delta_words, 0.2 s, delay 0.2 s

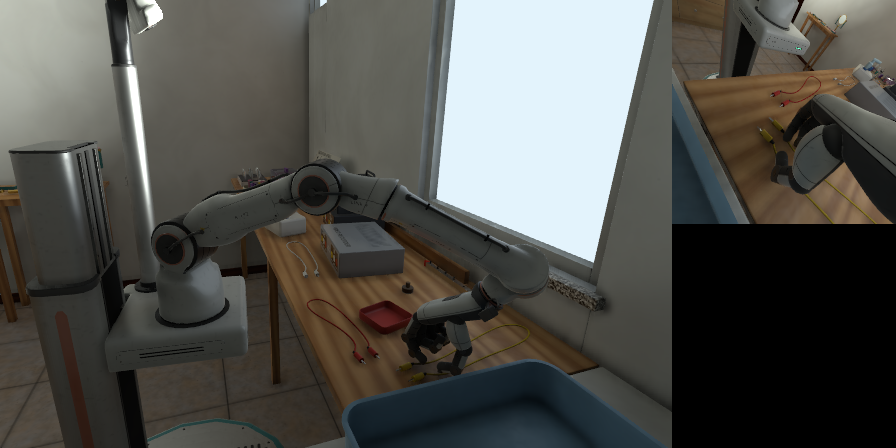R 217 545 721, -7 100 -6, -77 -1 64, 10, tips 24 44 155, 25 89 157, 9 62 105, -14 57 94, -30 55 85. Base. Camera 1358, 1 30 96, 100 -2 0

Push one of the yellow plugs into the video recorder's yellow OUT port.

R down 11 away 1 tipaway 0 close 1t500500500i500500500m500500501r499500500l500500500 B500500500
